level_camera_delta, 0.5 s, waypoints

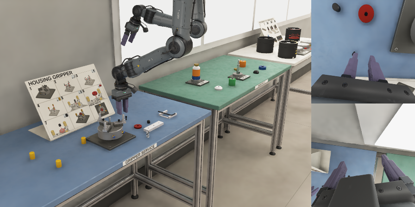R -181 389 2071, -41 90 16, 37 0 93, 94. L -179 663 1614, 0 100 -1, -72 0 -69, 29. Base. Camera 727, 0 36 93, 100 1 0

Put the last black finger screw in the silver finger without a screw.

R500500500500500500500 L513535528501507500500 B500500500
